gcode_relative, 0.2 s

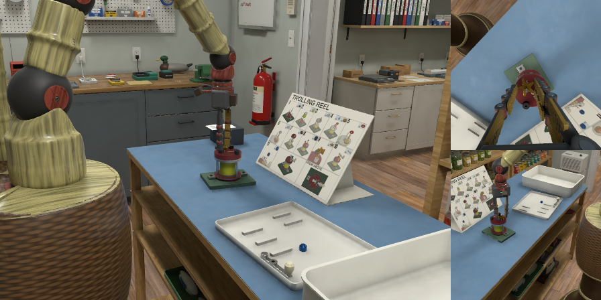R 614 190 141, 0 0 -100, 72 69 0, 39. Camera -143 -969 553, 53 79 -30, 84 -55 2

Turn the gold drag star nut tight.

G91 G1 X0.0 Y0.5 Z-0.1 A0.3 B-0.3 C-22.9 S32.2
